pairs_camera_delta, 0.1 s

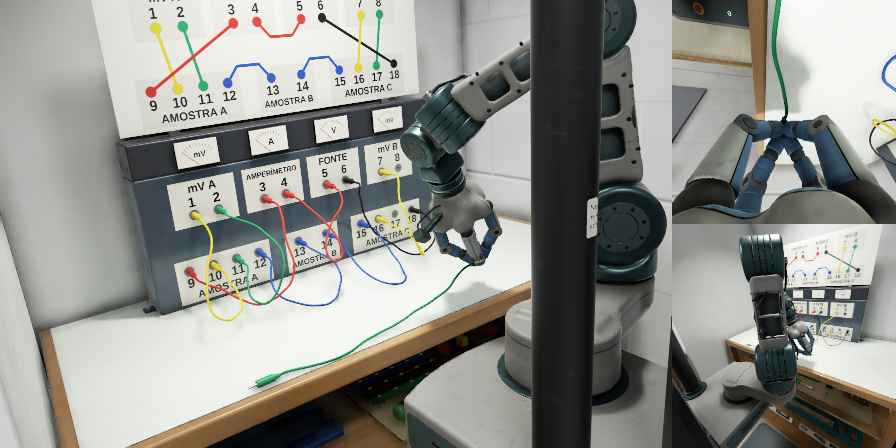R 260 54 1015, 43 73 54, 0 -59 80, 3, tips 0 -13 157, 12 0 157, 0 9 156, -8 0 156. Base. Camera 441, -10 -95 -28

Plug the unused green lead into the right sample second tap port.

position x=+2 y=-23 z=+20 rotation rx=+0.4 ry=-8.4 rz=-1.3 grip=-3 thumb thumb_x=+0 thumb_y=+22 thumb_z=-14 index index_x=-33 index_y=+0 index_z=-25 middle middle_x=+0 middle_y=-30 middle_z=-23 ring ring_x=+31 ring_y=+0 ring_z=-24 | base forward=+0 left=+0 turn_left=+0.0
